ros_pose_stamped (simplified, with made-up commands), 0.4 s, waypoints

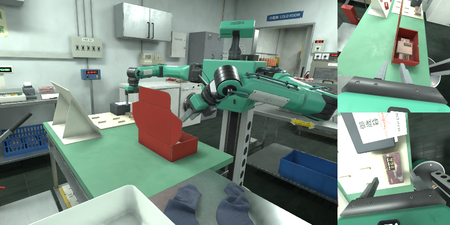R 380 -557 113, 1 0 -100, -99 17 -1, 90. L 678 128 220, -9 -69 -72, -99 13 0, 35. Base. Camera 1260 537 427, -73 -63 -26, -66 75 4
right_pose: {position: {x: 0.3799, y: -0.5570, z: 0.1134}, orientation: {x: -0.646, y: 0.763, z: -0.003, w: 0.004}}
right_gripper: {position: 0.0900}
left_pose: {position: {x: 0.6778, y: 0.1281, z: 0.2197}, orientation: {x: 0.613, y: -0.696, z: 0.248, w: 0.282}}
left_gripper: {position: 0.0351}
base: {forward: 0.0000, left: 0.0000, turn_left: 0.000}

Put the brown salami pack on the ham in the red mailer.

right_pose: {position: {x: 0.3799, y: -0.5501, z: 0.0364}, orientation: {x: -0.646, y: 0.763, z: -0.002, w: 0.002}}
left_pose: {position: {x: 0.6780, y: 0.1281, z: 0.2195}, orientation: {x: 0.612, y: -0.695, z: 0.248, w: 0.282}}
base: {forward: -0.0001, left: 0.0001, turn_left: 0.000}
